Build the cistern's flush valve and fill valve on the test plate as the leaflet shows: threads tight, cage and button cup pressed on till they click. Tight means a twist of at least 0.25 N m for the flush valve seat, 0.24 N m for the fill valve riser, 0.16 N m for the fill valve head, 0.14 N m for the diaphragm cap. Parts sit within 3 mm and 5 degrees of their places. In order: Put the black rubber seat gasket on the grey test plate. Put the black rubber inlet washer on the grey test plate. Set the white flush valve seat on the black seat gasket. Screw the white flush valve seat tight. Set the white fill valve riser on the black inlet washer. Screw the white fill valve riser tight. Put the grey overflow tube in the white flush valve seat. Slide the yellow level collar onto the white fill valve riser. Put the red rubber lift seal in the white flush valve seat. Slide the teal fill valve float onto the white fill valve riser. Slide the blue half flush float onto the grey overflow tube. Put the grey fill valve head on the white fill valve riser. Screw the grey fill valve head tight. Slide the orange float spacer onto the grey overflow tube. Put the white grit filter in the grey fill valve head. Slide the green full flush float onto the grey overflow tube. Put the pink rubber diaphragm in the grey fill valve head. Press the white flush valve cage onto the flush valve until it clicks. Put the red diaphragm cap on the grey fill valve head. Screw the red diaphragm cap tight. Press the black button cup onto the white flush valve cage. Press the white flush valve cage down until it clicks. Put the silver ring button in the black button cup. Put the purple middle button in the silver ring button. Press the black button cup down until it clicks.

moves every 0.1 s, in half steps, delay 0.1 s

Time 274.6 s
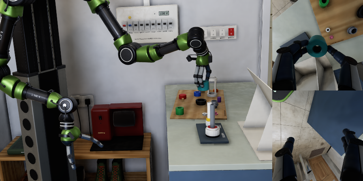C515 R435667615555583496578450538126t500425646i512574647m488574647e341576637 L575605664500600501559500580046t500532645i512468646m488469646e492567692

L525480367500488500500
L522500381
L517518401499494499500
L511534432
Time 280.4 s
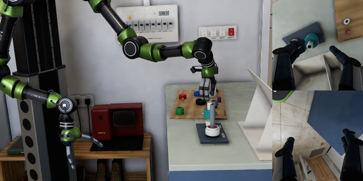C515 R435667614555583496578450538126t500425646i512574647m488574647e341576637 L575615654500600500555500583065t500542645i512459646m488459646e494564688

L505482643500518500500
L505490646500524500500
L505494646500526500500
L506498647501528499500
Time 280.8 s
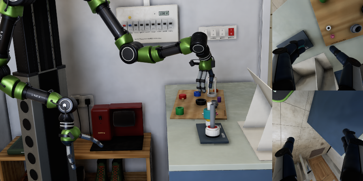C515 R435667615555583496578450538126t500425646i512574647m488574647e341576637 L577613677499600499564501577065t500542645i512459646m488459646e488571700

L508500646501528499500
L506504647501526499500
L505506646501522499500
L505508646501516499500
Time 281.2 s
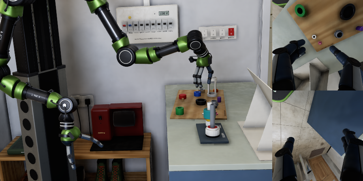C515 R435667615555583496578450538126t500425646i512574647m488574647e341576637 L578613700500600499575501566065t500542645i512459646m488459646e483576710

L506510644
L506510644
L506512644500502500500
L506516644
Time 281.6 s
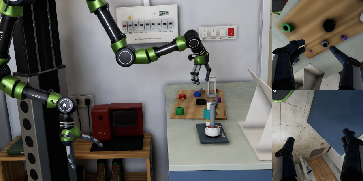C515 R435667615555583496578450538126t500425646i512574647m488574647e341576637 L579615722500600500577501563065t500542645i512459646m488459646e482577718

L506518644
L506520644
L506522644
L508526643
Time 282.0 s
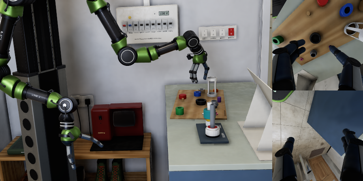C515 R435667615555583496578450538126t500425646i512574647m488574647e341576637 L581618745499600499578501563065t500542645i512459646m488459646e483576725

L508532640
L506538639
L505548629
L505558612
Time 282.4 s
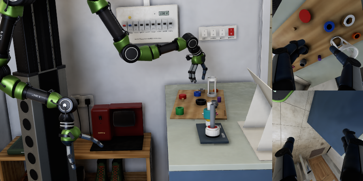C515 R435667615555583496578450538126t500425646i512574647m488574647e341576637 L583624766499600499578501563065t500542645i512459646m488459646e486574732

L503564582
L499562550
L497548523
hold
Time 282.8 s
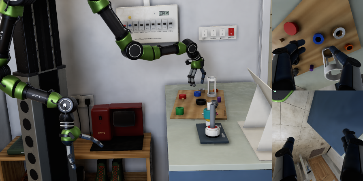C515 R435667615555583496578450538126t500425646i512574647m488574647e341576637 L583635777499600499578501563065t500542645i512459646m488459646e489572737

L497510503
hold
hold
L497498500
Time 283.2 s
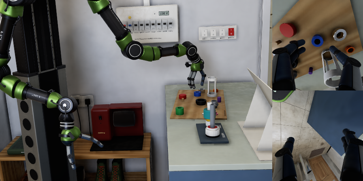C515 R435667615555583496578450538126t500425646i512574647m488574647e341576637 L583636777499600500578501563065t500542645i512459646m488459646e489572737

hold
hold
hold
L496498496
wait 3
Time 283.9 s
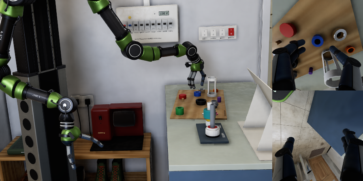C515 R435667615555583496578450538126t500425646i512574647m488574647e341576637 L583636777499600500578501563065t500542645i512459646m488459646e489572737

hold
L499508499501500499500t500495500i500505500m500505500
L499520499
L499536499i500505500m500505500
L499546499t500496500i500503500m500503500
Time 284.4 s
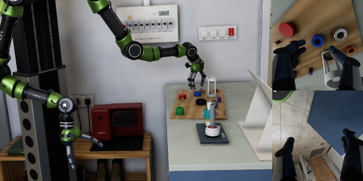C515 R435667615555583496578450538126t500425646i512574647m488574647e341576637 L583638777500600500578500563058t500538645i512462647m488463646e489572737

L500548500t500487498i500510499m500510499
L497542500t500495500i500504500m500504500
L497528500t500502501i500499500m500499500
hold
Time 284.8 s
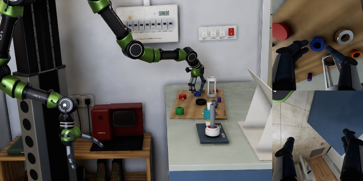C515 R435667615555583496578450538126t500425646i512574647m488574647e341576637 L583646777500600500578500563043t500530644i512469646m488469646e490571737

hold
Li500499500
Lt500501500
hold
Lt500496500i500504500m500504500
Lt500495500i500505500
Lt500495500m500505500
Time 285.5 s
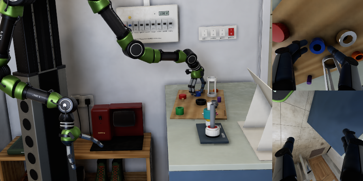C515 R435667615555583496578450538126t500425646i512574647m488574647e341576637 L583647777500600500578500563051t500534646i512466646m488466646e491571737

Lt500495500i500505500m500505500
Lt500495500i500505500m500505500
Lt500494500i500505500m500504500
Lt500494500i500505500m500504500
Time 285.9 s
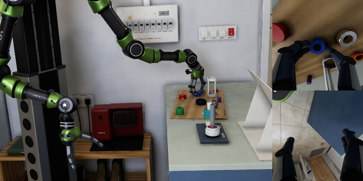C515 R435667615555583496578450538126t500425646i512574647m488574647e341576637 L583647777500600500578500563038t500528646i512472646m488472646e491571737

Lt500499500i500500501m500504500
Lm500504500
Lt500496499i500503499m500501500
Lt500490497i500507498m500504499
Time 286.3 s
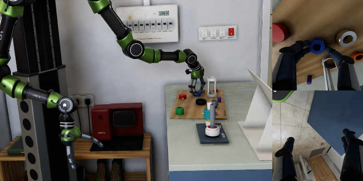C515 R435667615555583496578450538126t500425646i512574647m488574647e341576637 L583647777500600500578500563037t500527646i512472647m488474647e491571737

Lt500489497
L497496500t500491497m500505498
L497482500i500507498m500506498
L497464497t500492498i500508498
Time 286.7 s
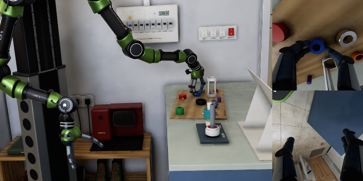C515 R435667615555583496578450538126t500425646i512574647m488574647e341576637 L583647777500600500578500563034t500525645i512473647m488474646e490571737

L494444486m500507499
L491430469
L486424438t500491498
L483422410i500509498m500507498
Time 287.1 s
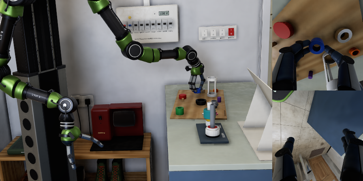C515 R435667615555583496578450538126t500425646i512574647m488574647e341576637 L583637773500600500578500563034t500525645i512473647m488474647e487573735

L477430387t500489497m500508498
L477436376i500510498m500509498
L477442367
L477446364
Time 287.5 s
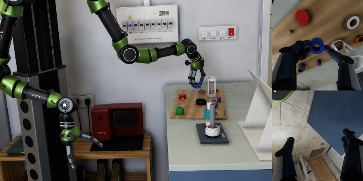C515 R435667615555583496578450538126t500425646i512574647m488574647e341576637 L580628757500600501578499563034t500525645i512473647m488474646e481577727

L478452363
L480454361
L481456360
L482456359
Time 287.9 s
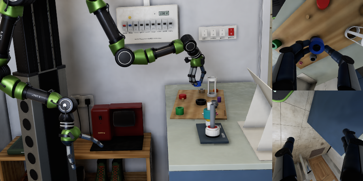C515 R435667615555583496578450538126t500425646i512574647m488574647e341576637 L577621736500600501578499563034t500525645i512473647m488474646e478579721

L484458360500504500500
L484460360500506500500
L484460360499512501500
L485460359499518501500
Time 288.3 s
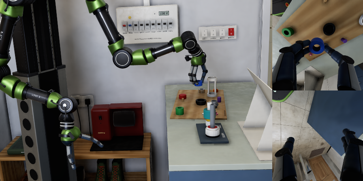C515 R435667615555583496578450538126t500425646i512574647m488574647e341576637 L575614711501600501579499561034t500525645i512473647m488474646e478578714

L487462360499522501500
L488464359500526500500
L488464359500528500500
L490464357499530499500
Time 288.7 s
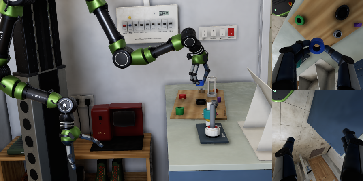C515 R435667615555583496578450538126t500425646i512574647m488574647e341576637 L573609691500600501585499552034t500525645i512473647m488474646e480577707

L490466357499532501500
L491466359499532501500
L492468357499532501500
L492470357497532500500
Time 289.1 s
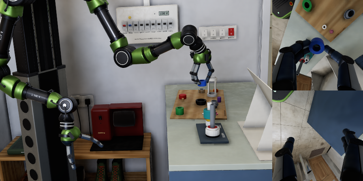C515 R435667615555583496578450538126t500425646i512574647m488574647e341576637 L572603669500600501593500537034t500525645i512473647m488474646e483574699

L494472356499534499500
L495474357499534499500
L497476356500532500500
L497480356499530501500
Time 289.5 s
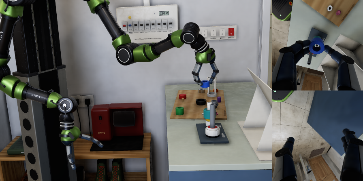C515 R435667615555583496578450538126t500425646i512574647m488574647e341576637 L572599646500600501598499519034t500525645i512473647m488474646e487568689

L498488357499528501500
L499498359499528499500
L499516373499524499500
L500532393499520499500
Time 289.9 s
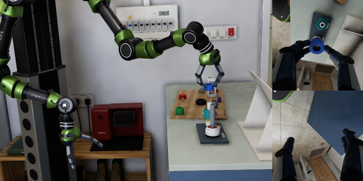C515 R435667614555583496578450538126t500425646i512574647m488574647e341576637 L572598624500600501600500504034t500525645i512473647m488474646e492560677

L498544428499514499500
L500546460497510500500
L499534484
hold
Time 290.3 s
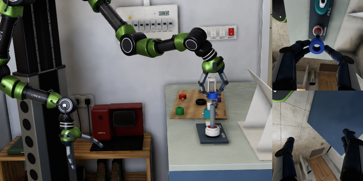C515 R435667614555583496578450538126t500425646i512574647m488574647e341576637 L572605611500600501600500496034t500525645i512473647m488474646e493556673

hold
hold
hold
hold
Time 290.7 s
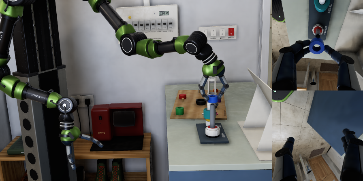C515 R435667614555583496578450538126t500425646i512574647m488574647e341576637 L572606611500600500600500495034t500525645i512473647m488474646e493556673

hold
L500500503
L501500504
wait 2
L499498504
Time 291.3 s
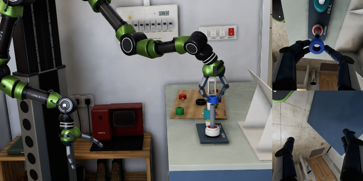C515 R435667614555583496578450538126t500425646i512574647m488574647e341576637 L572607612500600500600500495034t500525645i512473647m488474646e493556673

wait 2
Lt500490497i500509498m500509497
L499498504
L499504516
L500512525
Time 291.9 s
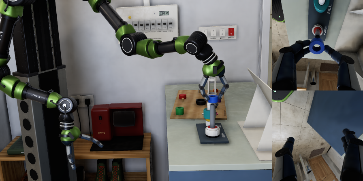C515 R435667614555583496578450538126t500425646i512574647m488574647e341576637 L573607613500600500600500495034t500525645i512473647m488474646e493556673

L500522528
L499528524
L499532516
L500536508
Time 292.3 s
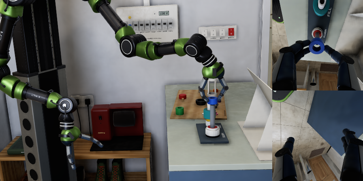C515 R435667615555583496578450538126t500425646i512574647m488574647e341576637 L573611616500600500600500495034t500525645i512473647m488474646e492558676

L499550504
L499566501
L499580501
L499586501
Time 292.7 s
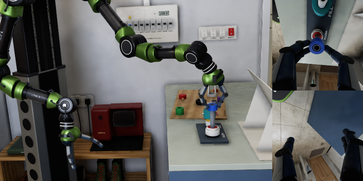C515 R435667614555583496578450538126t500425646i512574647m488574647e341576637 L573620616500600500600500495034t500525645i512473647m488474646e492558676

L499584504
L497576503
L497560503
L497544503
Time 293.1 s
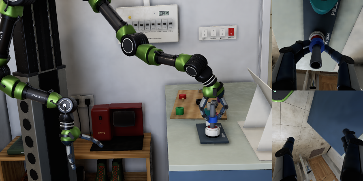C515 R435667614555583496578450538126t500425646i512574647m488574647e341576637 L573633616500600500600500495034t500525645i512473647m488474646e494556674

hold
L499510501
hold
L499500501
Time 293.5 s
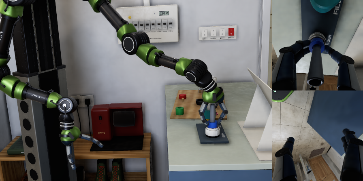C515 R435667614555583496578450538126t500425646i512574647m488574647e341576637 L573636616500600500600500495034t500525645i512473647m488474646e495555673

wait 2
Lt500492498i500507498m500507498
Lt500497500i500502500m500502500
Lt500501500i500499500m500499500
Lt500502500i500498500m500498500
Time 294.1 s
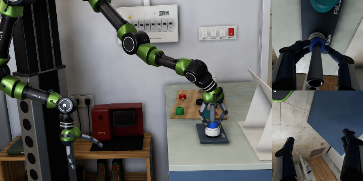C515 R435667614555583496578450538126t500425646i512574647m488574647e341576637 L573636616500600500600500495036t500526646i512472647m488473646e495555673

Lt500503500i500497500m500497500
Lt500504500i500496500m500496500
Lt500509500i500493500m500492500
Li500495500m500494500
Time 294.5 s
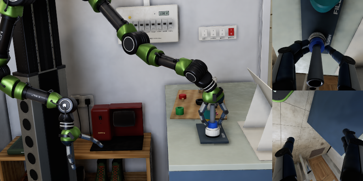C515 R435667614555583496578450538126t500425646i512574647m488574647e341576637 L573636616500600500600500495044t500530646i512468647m488469646e495555673

hold
hold
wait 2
L497496503
L499482501
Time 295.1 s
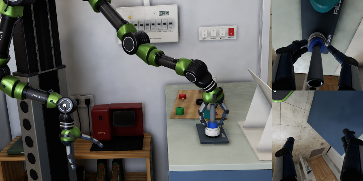C515 R435667614555583496578450538126t500425646i512574647m488574647e341576637 L573636616500600500600500495053t500536646i512465647m488466646e495555673

L499464501
L499434501
L499408501
L497394503
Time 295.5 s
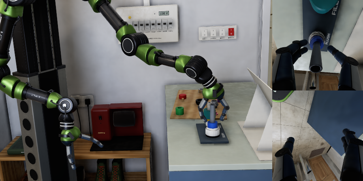C515 R435667614555583496578450538126t500425646i512574647m488574647e341576637 L573628616500600500600500495053t500536646i512465647m488465646e493557675

L499392507
L503404525
L507422549
L516446583500496500500
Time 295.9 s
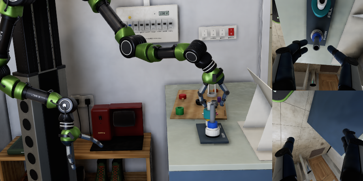C515 R435667614555583496578450538126t500425646i512574647m488574647e341576637 L574612620500600500600500495053t500536646i512465647m488465646e491560678

L523464610500494500500
L526482630500492500500
L529492638500490500500
L529502641500488500500
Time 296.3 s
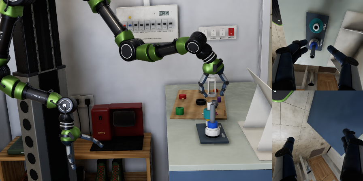C515 R435667615555583496578450538126t500425646i512574647m488574647e341576637 L578609640500600500600500500053t500536646i512465647m488465646e490566687

L532510641501488501500
L532516641501486501500
L530520640500486500500
L530522640501486499500
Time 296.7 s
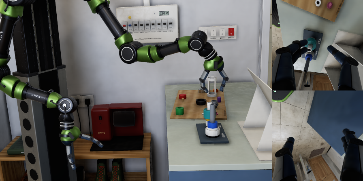C515 R435667615555583496578450538126t500425646i512574647m488574647e341576637 L583611659500600500600500506053t500536646i512465647m488465646e489570697

L530526640501486499500
L530528640500486500500
L529532638500486500500
L530536637500486500500
